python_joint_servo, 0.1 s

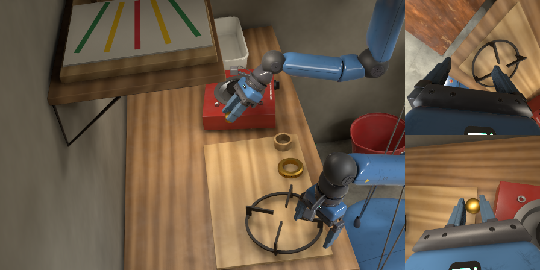R joints 11 2 104 11 -62 165, 596 -280 129, 71 3 -71, 4 -100 0, 33. L joints 8 12 106 7 -106 -162, 532 256 148, 22 -8 -97, 38 -91 16, 94. Torso joints 695. Base. Camera 921 1078 1291, -12 -74 -66, -96 25 -10
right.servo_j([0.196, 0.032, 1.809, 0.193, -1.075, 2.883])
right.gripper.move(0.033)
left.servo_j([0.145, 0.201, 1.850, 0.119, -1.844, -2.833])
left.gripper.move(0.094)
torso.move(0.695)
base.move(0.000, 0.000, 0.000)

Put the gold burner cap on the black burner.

right.servo_j([0.300, 0.001, 1.875, 0.183, -1.108, 2.900])
right.gripper.move(0.021)
left.servo_j([0.145, 0.201, 1.850, 0.118, -1.844, -2.833])
